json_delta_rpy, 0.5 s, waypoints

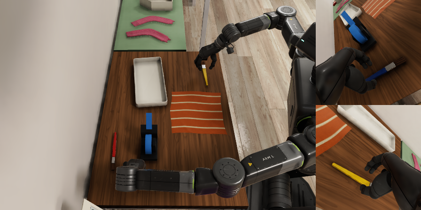R 476 -320 46, 0 0 -100, 96 27 0, 38, tips 15 20 124, 24 73 125, 6 74 125, -10 40 66, -22 39 60. L 623 379 45, 0 0 -100, -17 99 0, 38, tips 15 -20 124, 24 -73 125, 6 -73 125, -10 -40 66, -21 -39 60. Base. Camera 407 909 1078, 17 -65 -74, -97 -24 -1

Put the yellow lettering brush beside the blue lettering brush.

{"right": {"position": {"x": 1.5, "y": 0.4, "z": -33.5}, "rotation": {"roll": 0.0, "pitch": 0.1, "yaw": -0.5}, "thumb": {"thumb_x": 0.0, "thumb_y": 0.2, "thumb_z": -0.1}, "index": {"index_x": -0.1, "index_y": 0.3, "index_z": 0.0}, "middle": {"middle_x": 0.0, "middle_y": -0.5, "middle_z": 0.1}, "ring": {"ring_x": 0.3, "ring_y": 0.2, "ring_z": 0.2}, "little": {"little_x": 0.2, "little_y": 0.0, "little_z": 0.1}}, "left": {"position": {"x": 0.6, "y": -0.5, "z": -33.3}, "rotation": {"roll": 0.1, "pitch": -0.4, "yaw": -0.5}, "thumb": {"thumb_x": 0.0, "thumb_y": -0.4, "thumb_z": -0.1}, "index": {"index_x": 0.0, "index_y": -0.2, "index_z": 0.0}, "middle": {"middle_x": 0.0, "middle_y": 0.5, "middle_z": 0.1}, "ring": {"ring_x": -0.2, "ring_y": -0.9, "ring_z": 0.4}, "little": {"little_x": -0.6, "little_y": 0.0, "little_z": -0.1}}, "base": {"forward": 0.0, "left": 0.1, "turn_left": 0.0}}
